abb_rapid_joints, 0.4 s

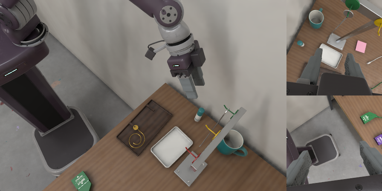R joints -15 -13 7 141 38 38 90, 276 -44 412, 10 41 -91, 97 -24 -1, 94. L joints 35 39 6 74 26 33 -27, 585 492 386, 54 9 -84, 40 -90 16, 46. Torso joints 844. Camera 757 200 871, -42 28 -86, 58 81 -2
T_ROB_R: MoveAbsJ [-14.7,-12.5,7.1,141.0,37.6,38.1,90.0], vmax, fine, tool0;
T_ROB_R: g_MoveTo 94.0;
T_ROB_L: MoveAbsJ [35.1,39.5,6.1,73.7,26.1,32.8,-26.9], vmax, fine, tool0;
T_ROB_L: g_MoveTo 46.1;
Set_torso [844.2];

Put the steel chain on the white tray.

T_ROB_R: MoveAbsJ [-14.7,-12.6,7.1,141.1,37.5,38.2,90.0], vmax, fine, tool0;
T_ROB_L: MoveAbsJ [33.6,48.1,3.8,62.4,23.8,34.8,-38.6], vmax, fine, tool0;
